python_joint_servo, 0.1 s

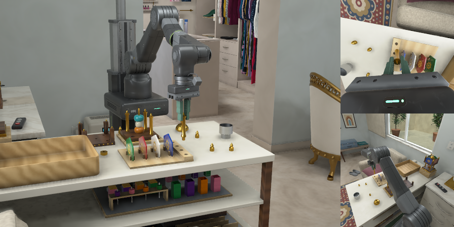R joints 4 64 37 0 79 -13, 768 -109 162, 0 0 -100, 17 -99 0, 18. Torso joints 490. Base. Camera 2105 -822 564, -87 43 -25, 44 90 0
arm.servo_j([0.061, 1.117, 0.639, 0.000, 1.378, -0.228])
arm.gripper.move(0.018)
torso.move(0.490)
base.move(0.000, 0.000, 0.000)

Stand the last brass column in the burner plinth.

arm.servo_j([0.094, 0.969, 0.846, 0.001, 1.323, -0.260])
arm.gripper.move(0.000)
